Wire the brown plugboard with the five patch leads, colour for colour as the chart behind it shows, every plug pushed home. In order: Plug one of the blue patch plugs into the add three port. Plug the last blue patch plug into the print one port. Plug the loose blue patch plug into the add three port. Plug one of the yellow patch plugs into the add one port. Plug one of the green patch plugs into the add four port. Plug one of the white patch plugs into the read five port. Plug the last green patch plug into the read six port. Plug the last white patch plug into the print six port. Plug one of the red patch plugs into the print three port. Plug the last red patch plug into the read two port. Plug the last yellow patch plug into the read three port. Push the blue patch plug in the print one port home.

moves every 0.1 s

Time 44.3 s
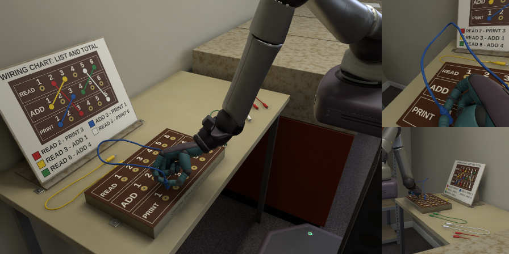C532 R483637395471569434407497538002t518534606i518557608m507545563r490543556l478542551e547521411

R498503488t500502499i500498499r500499502l501499502
R499502490m500499503r500499502l500499502
R499501492m500499503r500499502
R500501496l500500502
R501502499
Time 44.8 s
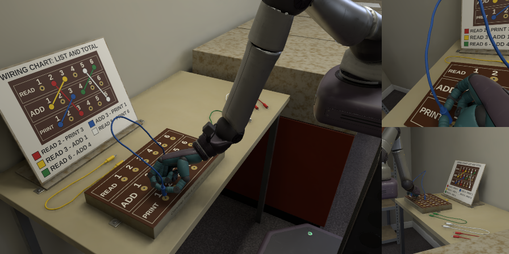C532 R481639391469567432408495538001t518534606i518557608m507544567r490541560l478540554e547524410

R501503500e500505496
R501504501
R501503500
hold
hold
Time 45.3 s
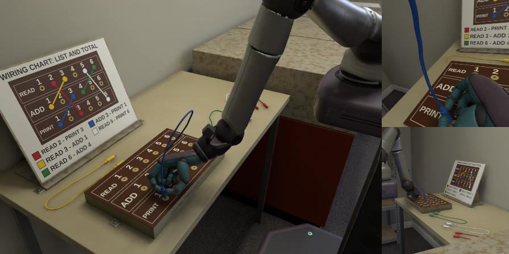C532 R481640391469566432408495538001t519534606i518557608m507544568r490541560l478541555e547525409

hold
R501499501
R501497501t500503499i501497498m500500499l501500499
R501496501
R501495500r500501499
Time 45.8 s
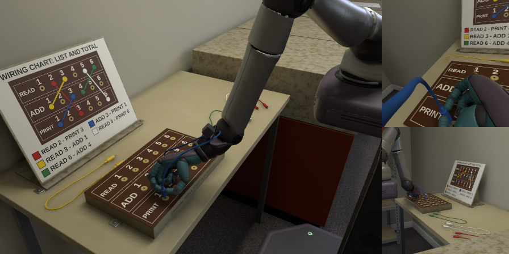C532 R481640391469567432408496538001t518534606i519557608m507544567r490541560l479540554e547525409

hold
hold
hold
R502498501
R502498502
R503499503
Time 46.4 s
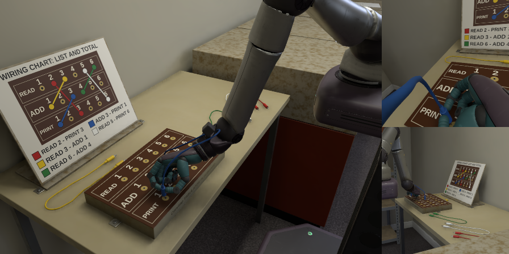C532 R481639391469567432408496538001t518534606i519557608m507544567r490542559l479541554e547524409

R503499503
R503500503
hold
R502501501
R501502500
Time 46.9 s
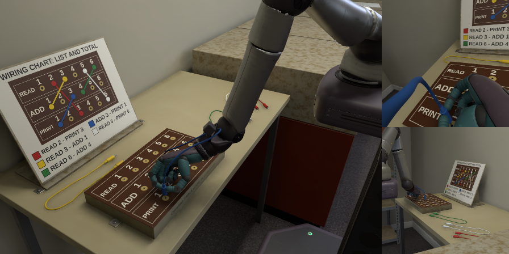C532 R482639392469567432408495538001t518534606i519557608m507544567r490542559l479541554e547524410

R501504500
R501504500
hold
hold
hold
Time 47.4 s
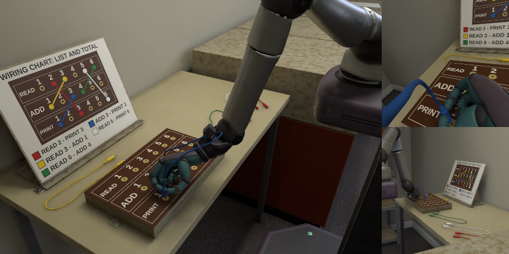C532 R482640392469567432408495538001t518534606i519557608m507544567r490542559l479541554e546525409

hold
R502500502
R502499503
R502499504
R502499504
hold
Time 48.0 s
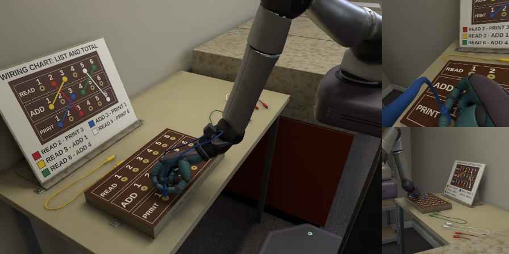C532 R482640393469567432408495538001t518534606i519557608m507544567r490542559l479541554e546525410

hold
hold
hold
hold
Rt500507497i501494497
Rt500512494i502489494
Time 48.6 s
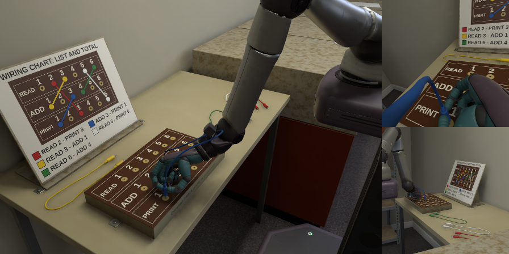C532 R482640393469567432408496538001t519534606i519557608m507544567r490542559l479541554e546525410

R502500500t501516491i503485491m500501498r499500499l500501499
R502501501r499501498l500501498
R502504501t501517491m500501498r500501498
R502507501t501516492i503486492m500501498r500501498l500500498
Rt501517490i503485490
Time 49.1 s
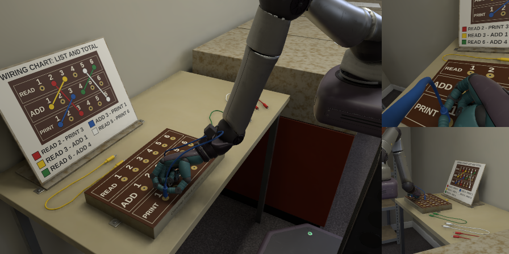C532 R482642393469566432408495538001t519534607i518557608m507545564r490543557l478541551e546526410

hold
hold
hold
R501500500t500509496i501492496
R501499500t500500501i500499500
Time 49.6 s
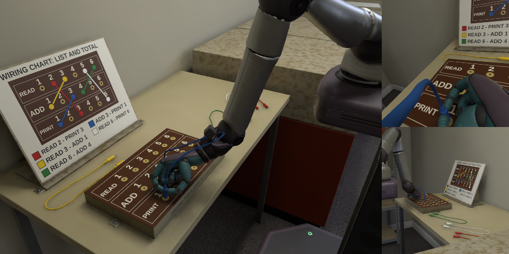C532 R482642393469567432408495538001t519535606i520557608m507545563r490543556l478541551e545527410

Rt500498500i500502500
R501498500500500499500t500495501i499504500
R501496499504500495500t500494501i499507500m500499503r500499502l500499501
R500494499508501492500t499496500i499506500m500498506r500500504l501497503
R501494499508500493500t499500499i499503500m500498507r500499504l501498505e512485492
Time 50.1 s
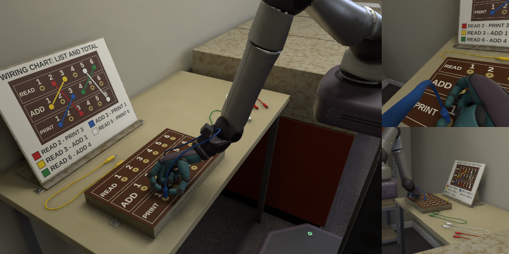C532 R482641393473572436408499538010t519528607i518564608m507544568r490543559l478539553e547524410

R501496499505500496500t499501499m499500506e508492493
Rm499500505r500497504
Rr500498504l500500502
Rm500500502r500499504
Rt499505500i500495500r500500503l500500503
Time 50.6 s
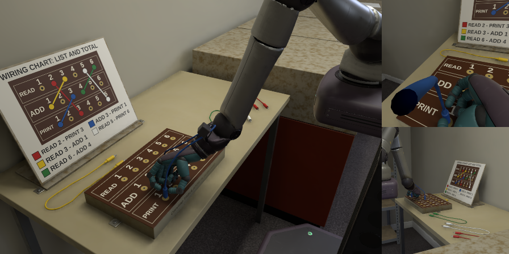C532 R482641393475574438408500538009t518530607i518564608m506543574r490540565l478539557e549521408

R502500500
R502501500i501494500
Rt500502500i501494500
Ri500497500
Rt501503497i501495496m500500499r500500499l501500499
